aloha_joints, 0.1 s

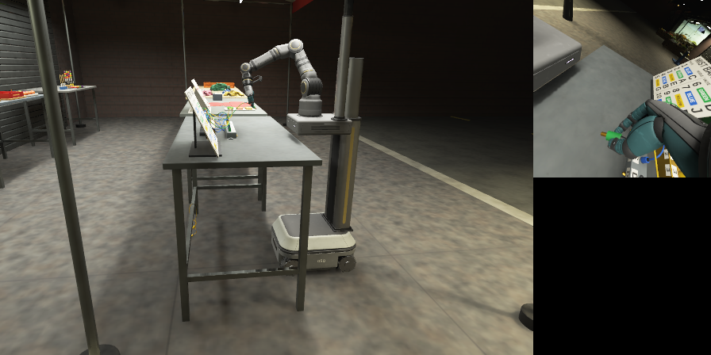R joints 76 34 64 106 -3 68 -85, 384 -80 989, -22 -12 -97, 23 96 -17, 3, tips 14 28 104, 14 50 106, 5 37 53. Torso joints 576. Base. Camera 621 1943 1203, -15 -94 -31, -99 15 2
[1.333, 0.589, 1.111, 1.853, -0.052, 1.182, -1.482, 0.03, 0.014, 0.028, 0.104, 0.014, 0.050, 0.106, 0.005, 0.037, 0.053, 0.576, 0.000, 0.000, 0.000]

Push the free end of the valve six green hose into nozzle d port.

[1.426, 0.524, 1.183, 1.938, -0.010, 0.857, -1.535, 0.00, 0.015, 0.042, 0.100, 0.015, 0.036, 0.100, 0.005, 0.037, 0.053, 0.576, 0.000, 0.000, 0.000]
